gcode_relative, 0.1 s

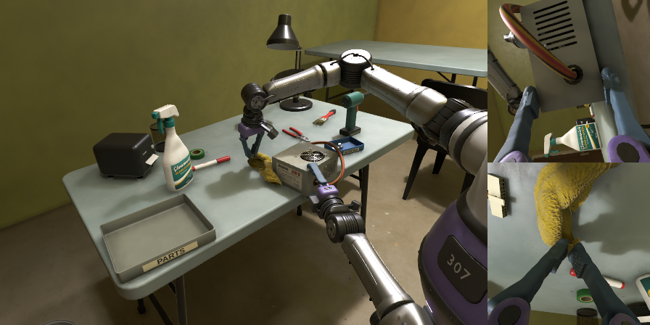R 503 -565 57, 8 -16 -98, 87 48 -1, 2. L 346 -369 43, 9 -100 0, 0 0 -100, 87. Camera 582 389 548, -5 -88 -48, -99 9 -7

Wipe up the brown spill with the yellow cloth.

T1 G91 G1 X2.6 Y-2.5 Z-9.3 A0.0 B0.0 C0.0 S0.0
T2 G91 G1 X0.0 Y0.0 Z0.0 A0.0 B0.0 C0.0 S77.6
